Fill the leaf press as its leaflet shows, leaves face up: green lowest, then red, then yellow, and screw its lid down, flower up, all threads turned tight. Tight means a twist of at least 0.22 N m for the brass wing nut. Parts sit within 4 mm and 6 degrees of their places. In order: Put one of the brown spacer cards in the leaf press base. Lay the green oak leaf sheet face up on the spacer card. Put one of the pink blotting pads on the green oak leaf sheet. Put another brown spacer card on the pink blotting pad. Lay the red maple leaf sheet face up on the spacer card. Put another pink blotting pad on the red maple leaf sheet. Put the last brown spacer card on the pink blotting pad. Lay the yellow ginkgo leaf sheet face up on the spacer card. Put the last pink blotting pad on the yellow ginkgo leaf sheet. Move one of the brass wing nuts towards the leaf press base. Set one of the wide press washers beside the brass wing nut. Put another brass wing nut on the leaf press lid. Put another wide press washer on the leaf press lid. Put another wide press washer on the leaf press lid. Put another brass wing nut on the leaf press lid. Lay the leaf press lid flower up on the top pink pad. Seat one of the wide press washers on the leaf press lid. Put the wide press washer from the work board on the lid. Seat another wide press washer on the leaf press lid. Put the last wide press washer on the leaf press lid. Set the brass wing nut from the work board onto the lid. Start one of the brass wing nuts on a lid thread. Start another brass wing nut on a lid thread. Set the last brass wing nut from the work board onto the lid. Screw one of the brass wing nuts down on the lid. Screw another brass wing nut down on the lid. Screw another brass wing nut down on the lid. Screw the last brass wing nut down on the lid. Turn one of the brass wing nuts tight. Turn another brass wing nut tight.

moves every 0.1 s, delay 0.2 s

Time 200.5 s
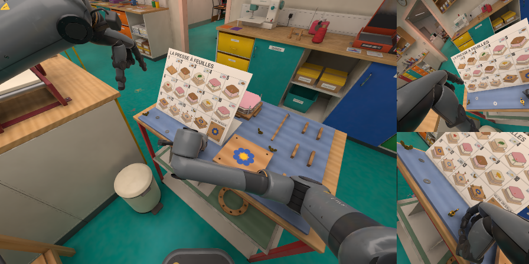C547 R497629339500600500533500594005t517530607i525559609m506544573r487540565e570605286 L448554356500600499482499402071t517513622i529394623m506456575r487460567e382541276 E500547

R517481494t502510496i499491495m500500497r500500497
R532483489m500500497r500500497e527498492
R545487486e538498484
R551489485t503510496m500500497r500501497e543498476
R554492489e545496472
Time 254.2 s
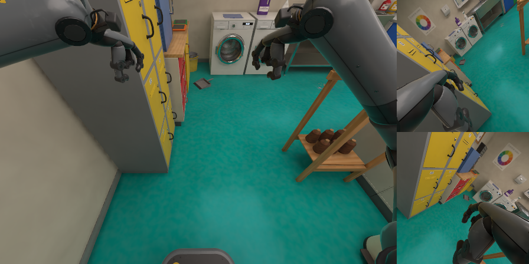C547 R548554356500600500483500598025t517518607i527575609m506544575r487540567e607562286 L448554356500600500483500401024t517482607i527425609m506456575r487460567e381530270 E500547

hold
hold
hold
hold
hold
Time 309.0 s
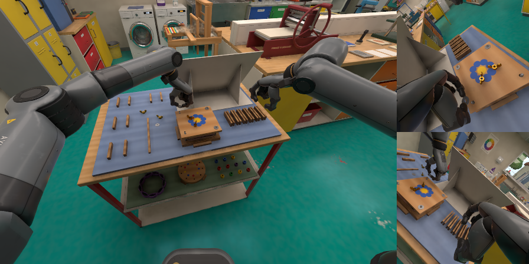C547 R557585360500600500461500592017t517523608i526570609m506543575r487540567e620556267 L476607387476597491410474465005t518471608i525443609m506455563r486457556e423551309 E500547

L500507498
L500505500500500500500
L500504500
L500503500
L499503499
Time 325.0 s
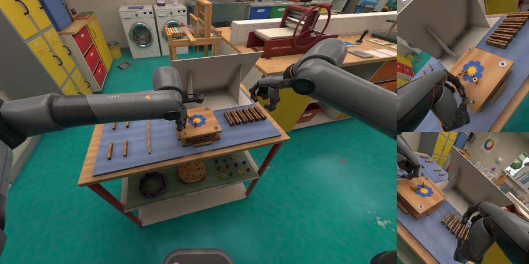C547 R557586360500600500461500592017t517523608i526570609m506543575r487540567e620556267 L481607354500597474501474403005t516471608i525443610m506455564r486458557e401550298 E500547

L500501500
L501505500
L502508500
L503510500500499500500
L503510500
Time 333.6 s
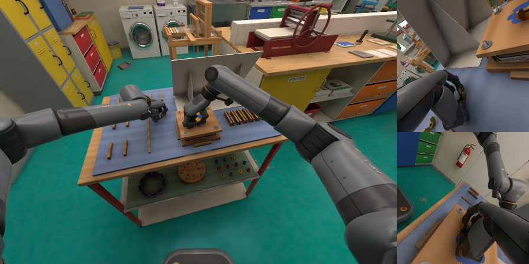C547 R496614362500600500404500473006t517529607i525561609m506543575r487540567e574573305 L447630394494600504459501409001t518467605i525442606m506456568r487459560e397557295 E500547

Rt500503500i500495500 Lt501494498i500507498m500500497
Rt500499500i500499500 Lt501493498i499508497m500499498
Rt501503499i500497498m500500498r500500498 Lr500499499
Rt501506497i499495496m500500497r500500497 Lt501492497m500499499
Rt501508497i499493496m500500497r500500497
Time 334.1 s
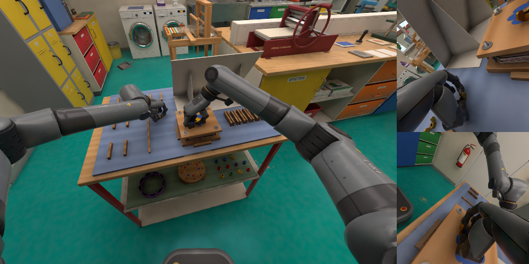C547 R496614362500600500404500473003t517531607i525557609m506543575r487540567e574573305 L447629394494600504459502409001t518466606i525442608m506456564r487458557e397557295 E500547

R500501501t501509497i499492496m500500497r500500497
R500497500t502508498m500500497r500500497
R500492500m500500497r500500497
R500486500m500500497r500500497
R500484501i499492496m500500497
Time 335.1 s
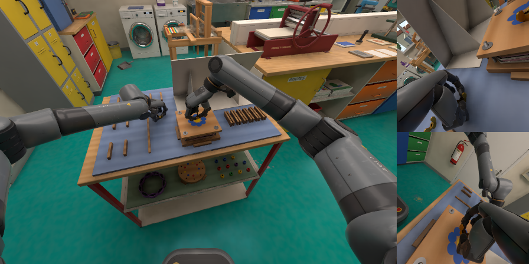C547 R499606367500600500401500484001t517532607i525556609m506544565r487541557e575570306 L447629394495600504459502409001t517466607i525443608m506455563r486458556e397557294 E500547

R511500525500518500500r500501500
R512500525501518500500
R512500525501518500500e504495499
R512500525500518500500t502505498i500495497
R512500524500518500500t502506498i500494497r500500499
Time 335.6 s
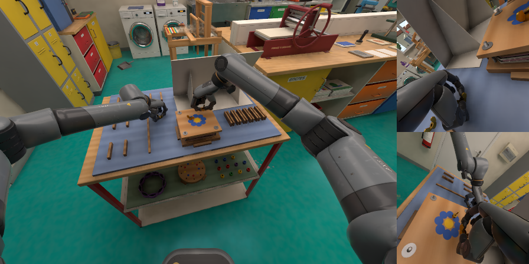C547 R505606380500600500401500517002t517532607i525556609m506545564r486542557e576569305 L447629394495600504459502409001t517466607i525443608m506455563r486458556e397557294 E500547

R511500523501517500500t502507497i500493496
R510499521501516500500t502508497i500492496
R506500514501510500500t502507497i500493496
R502500506500504500500t502508497
R501500502t502505498i500495497
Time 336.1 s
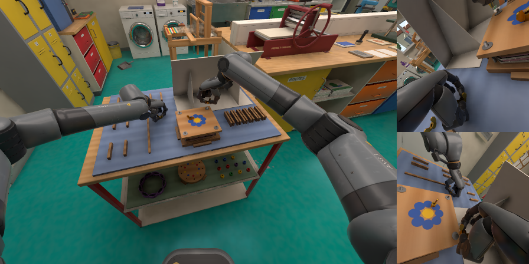C547 R511606392500600500412500547001t517532607i525555609m506545564r486542556e576567306 L447630394494600504459502409001t517466607i525443608m506455563r486458556e397557294 E500547

Rt502503499i500497498
R500501500501500500500
Rt501503499r500500501
hold
hold
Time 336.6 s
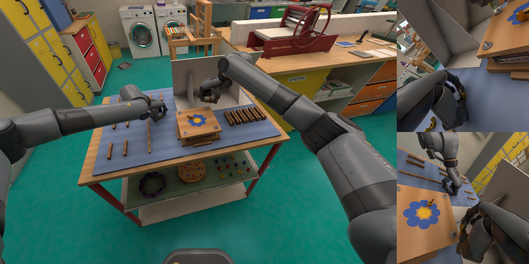C547 R511606393500600500412500548002t517532607i525556609m506545564r486542556e575567306 L447630394495600504459502409001t517466607i525443608m506455563r486458556e397557294 E500547

R499504499 Lt502492497i499508495
R497509498
R497511498
R497510498
R498508498
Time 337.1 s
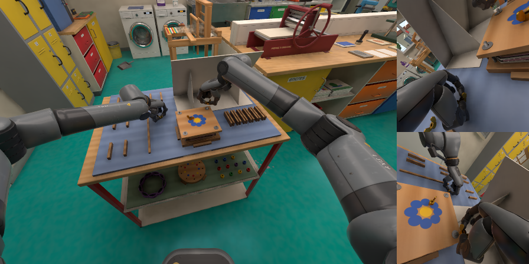C547 R511609392500600500412500548002t517532607i525556609m506545564r486542557e576568306 L447630394494600504459502409001t518466607i525443608m506455563r486458556e397557294 E500547

R499506499499501500500
R500505500
R500504501500500500500
hold
hold
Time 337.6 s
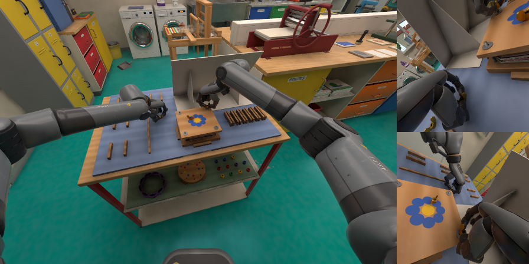C547 R510612392500600500413500549002t517532607i525556608m506545564r486542557e575570305 L447630394495600504459502409001t518466607i525443608m506455563r486458556e397557294 E500547

hold
R500501500
R500502500500501500500
R501502501500508500500
R501502501500516500500
R501502501500519500500t501505498i500495498
R501502501500519500500
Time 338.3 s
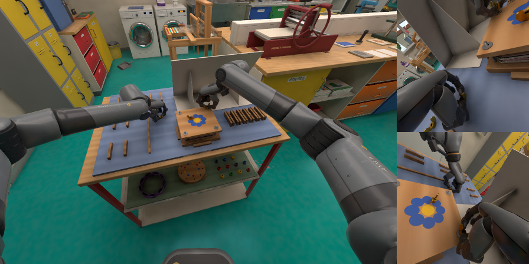C547 R510613392500600500415500553002t517532607i525556608m506545564r486542557e576571305 L447630394495600504459502409001t518466607i525443608m506455563r486458556e397557295 E500547

R501501500500520500500t502506498i500494497
R502501500500520500500t502507497i499493496r500500499e506502497
R502502500500520500500t502508497i499492496
R501501500500518500500i499492495
R501500500499511500500t502508497
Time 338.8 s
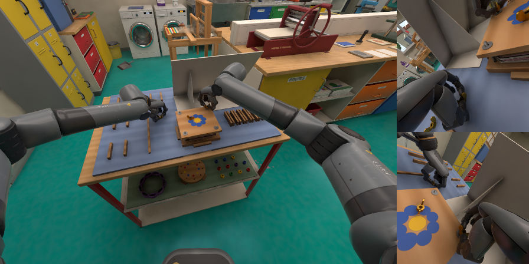C547 R511613392500600500440500580001t517532607i525556608m506545564r486542557e580573303 L447630394495600504459502409001t518466607i525443607m506455563r486458556e397557295 E500547

R501498501
R500496501
R500495500
R500495500
R500495501t503509497i499490495
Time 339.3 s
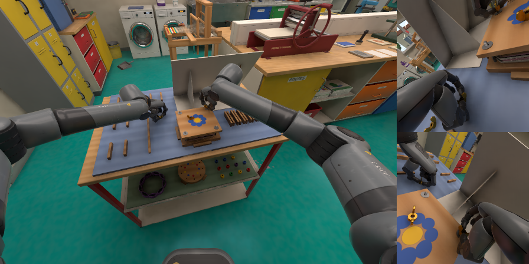C547 R511613392500600499455501589001t516532607i525556609m506545564r486542556e580574303 L447630394495600504459502409001t518466607i525443607m506455563r486458556e397557294 E500547

hold
hold
Rt502507497i499492495
Rt501502499i500497498
Rt500499500i500501500
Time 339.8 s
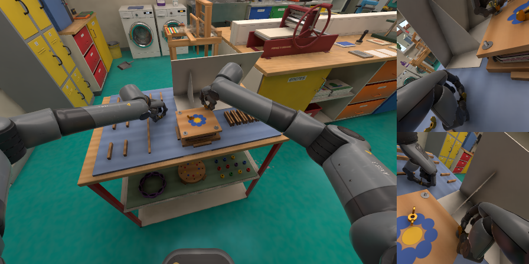C547 R511612392500600499455501589001t516533608i525556610m506545564r486542556e580573303 L447630394495600504459502409001t518467607i525443607m506455563r486458556e397557294 E500547

Rt500498500i500502500
Rt500498500i500503500
Rt500497500i500503500 Lt502493498i499509495
Rt500493500i501509499m500499505r500499505
Rt500492500i501511499m500499507r500497506
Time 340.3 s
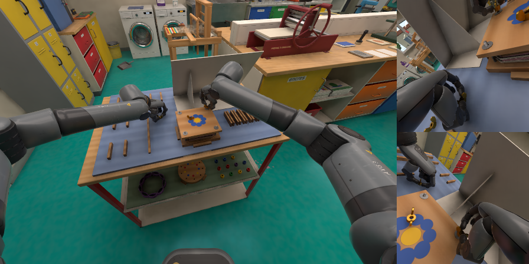C547 R511611392500600500455500589004t516531608i525558610m506545564r486542556e580573303 L447630394494600504459502409001t518467607i525443607m506455563r486458556e397557294 E500547

Rt501495500m500499507r500498508
Rm500500506
Ri500501500r500500504
hold
Rm500500501
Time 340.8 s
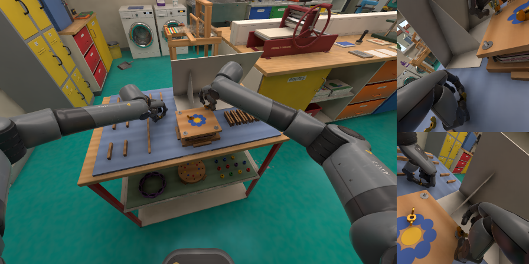C547 R511611392500600499455500589016t517523607i526569609m506543573r487540565e580573303 L447630394494600504459502409001t518467607i525443607m506455563r486458556e397557294 E500547

R500496499
R499491499
R498485497500502500500
R496483493500504500500
R489488485500508500500
R483495476500513500500
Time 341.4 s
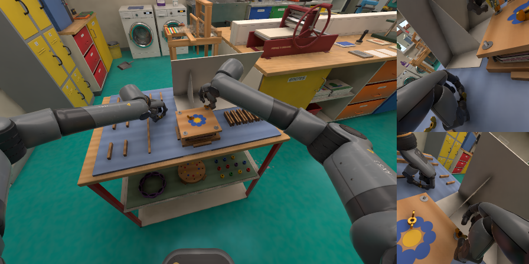C547 R510608391500600499456500590016t517523607i526569609m506543574r487540566e580572303 L447630394494600504459502409001t518467607i525443607m506455563r486458556e397557294 E500547

R480499471500516500500e498504500
R480500471500516500500
R481500473500514500500
R484501477499512499500
R490500486499508499500
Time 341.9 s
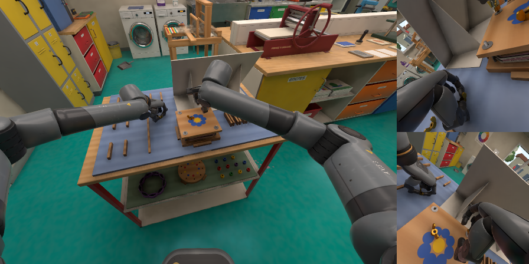C547 R502604379499600500478500597016t517523607i526569609m506543574r487540566e580573303 L447630394494600504459502409001t518467607i525443607m506455563r486458556e397557295 E500547

R495500494
hold
R500500500500500500500
hold
hold
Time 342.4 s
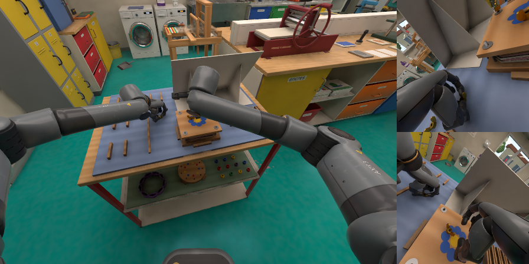C547 R497604372500600500490500599016t517523607i526569609m506543574r487540566e577575303 L447630394494600504459502409001t518467607i525443607m506455563r486458556e397557294 E500547

R494507501
R489513501
R488514501
R490514501
R494513501
R498511500
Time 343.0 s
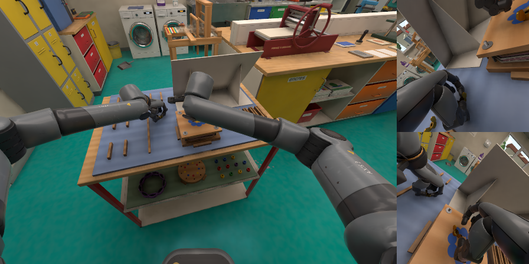C547 R493609373500600500490500599016t517523607i526569609m506543574r487540566e574577304 L447630394494600504459502409001t518467607i525443607m506455563r486458556e397557294 E500547

R500510500
R500510500
R500506500
R500503500
Rt500501500
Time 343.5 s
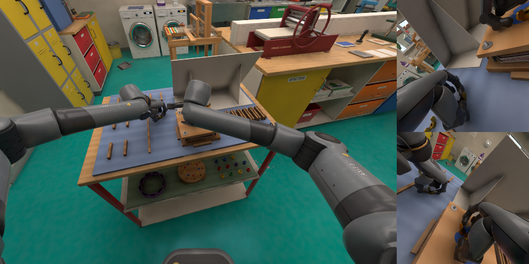C547 R492614373500600500490500599016t517523607i526569609m506543574r487540566e573579303 L447630394494600504459502409001t518467607i525443607m506455563r486458556e397557295 E500547

hold
Rt500502500i500498500
Rt500505500i500496500
R500502500
Ri500496501
Rt500502501i500496501
Ri500496501
Rt500502500i500495500
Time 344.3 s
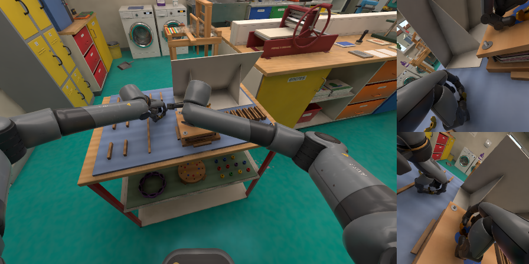C547 R492614373500600500490500599009t517528607i526565608m506543574r487540566e573579303 L447630394494600504459502409001t518467607i525443607m506455563r486458556e397557295 E500547

Rt500503500i500495500
Ri500495500
Rt500503500i500495500
Rt500500499i500499499
R501502500t501503498i500496497m500500498r500501498
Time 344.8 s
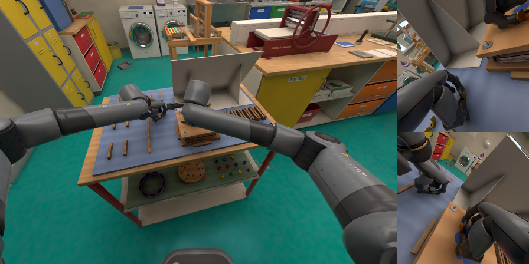C547 R492614373500600500490500599003t517531607i525558609m506543574r487540566e573579303 L447630394494600504459502409001t518467607i525443607m506455563r486458556e397557295 E500547

Rt501507497i500494496m500500497r500500497
Ri499493496m500500497r500500497
R500497500t501505499i500495498m500500497r500500497
R499493500t501503500i500496499m500500497r500500497
R499488501m500500497r500500497
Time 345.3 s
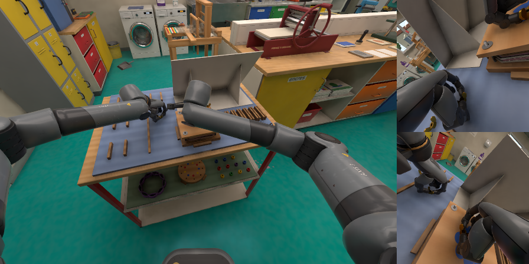C547 R492614373500600500490500599001t517532606i525556608m506543572r487540564e573579303 L447630394494600504459502409001t518467607i525443607m506455563r486458556e397557295 E500547

R501486500500499500500t501504499m500500497r500500497
R510485496500496500500t501503499i500497499m500500497e513492499
R520486492500492500500m500500497r500501498e526492494
R529491488500487500500i500496498
R535497485500484500500i500497498m500501498r500501499
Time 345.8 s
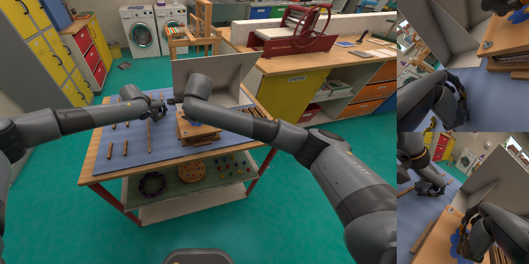C547 R494609372500600500487500599001t517532607i525556609m506544567r487540559e575577303 L447630394495600504459502409001t518467607i525443607m506455563r486458556e397557294 E500547

R538499484500483500500t502504498i500496497r500501499
R538500484499483500500t502505498i500495497r500501499
R534500485499485500500t502506498i500494497r500501499
R528500488500488500500t501507498
R517500493500492500500t501507497i499493496
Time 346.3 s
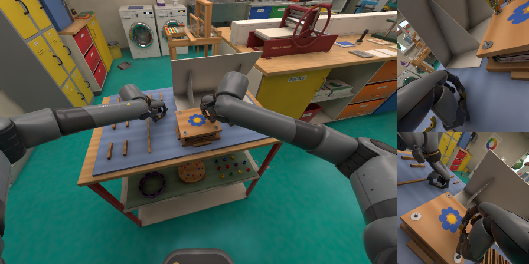C547 R512606364500600500460500592001t517532607i525556608m506545564r487542557e596575292 L447629394494600504459502409001t518467607i525443607m506455563r486458556e397557294 E500547

R508500498t502507497
R502500500499499500500t502509497i499491496
Rm500500499
hold
hold
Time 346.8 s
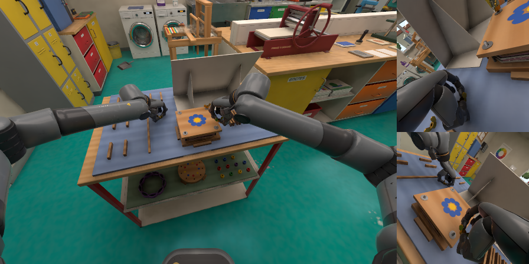C547 R520606360500600500448500586001t517533607i525556609m506545564r486543557e604573286 L447629394494600504459502409001t518467607i525443607m506455563r486458556e397557294 E500547

R498505499
R496509498
R495511498
R495510499
R497509499
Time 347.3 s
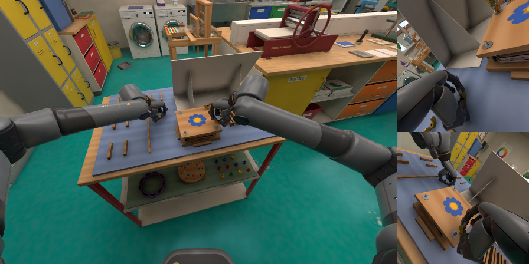C547 R520608360500600500449500586001t516533607i525555609m506545563r486543557e604574286 L447629394494600504459502409001t518467607i525443607m506455563r486458556e397557294 E500547

R500507500
R500505500
R500504500
hold
hold
